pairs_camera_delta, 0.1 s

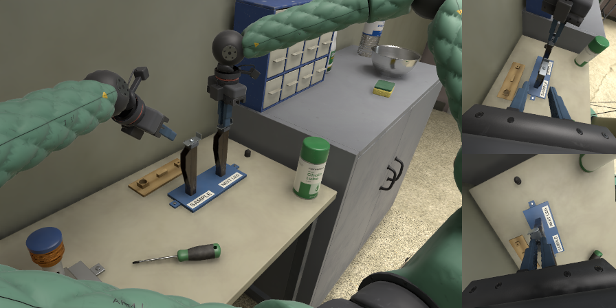R -20 -94 1022, -7 84 54, 66 45 -61, 9. L -161 -52 849, 35 28 89, 83 35 -44, 38. Camera 674, 7 -84 -54

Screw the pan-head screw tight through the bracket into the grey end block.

R: position x=+0 y=+0 z=+0 rotation rx=-1.1 ry=+13.5 rz=+8.6 grip=+15 | L: position x=+0 y=+0 z=-1 rotation rx=+0.0 ry=+0.1 rz=+0.0
